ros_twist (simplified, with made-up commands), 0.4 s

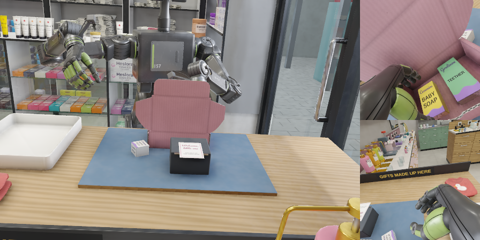R 554 -377 1110, 41 55 -73, 81 -59 0, 28, tips 15 26 124, 21 68 125, 4 68 125, -12 69 122, -27 71 109. L 565 -34 935, 8 -4 -100, -95 30 -9, 84, tips 15 2 124, 21 -97 125, 4 -97 125, -13 -95 122, -27 -91 108. Base. Camera 1553 -431 1357, -88 31 -35, 31 95 6

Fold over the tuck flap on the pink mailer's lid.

right_twist: {linear: {x: -0.001, y: 0.000, z: 0.001}, angular: {x: 0.00, y: 0.00, z: 0.00}}
right_gripper: {position: 0.027}
right_thumb: {thumb_x: 0.000, thumb_y: 0.000, thumb_z: 0.000}
right_index: {index_x: 0.000, index_y: 0.000, index_z: 0.000}
right_middle: {middle_x: 0.000, middle_y: 0.000, middle_z: 0.000}
right_ring: {ring_x: 0.000, ring_y: 0.000, ring_z: 0.000}
right_little: {little_x: 0.000, little_y: 0.000, little_z: 0.000}
left_twist: {linear: {x: -0.022, y: 0.007, z: 0.068}, angular: {x: 0.00, y: 0.00, z: 0.00}}
left_gripper: {position: 0.085}
left_thumb: {thumb_x: 0.000, thumb_y: 0.000, thumb_z: 0.000}
left_index: {index_x: 0.000, index_y: 0.000, index_z: 0.000}
left_middle: {middle_x: 0.000, middle_y: 0.000, middle_z: 0.000}
left_ring: {ring_x: 0.000, ring_y: -0.003, ring_z: 0.000}
left_little: {little_x: 0.000, little_y: -0.010, little_z: -0.004}
cmd_vel: {linear: {x: 0.000, y: 0.000}, angular: {z: 0.000}}
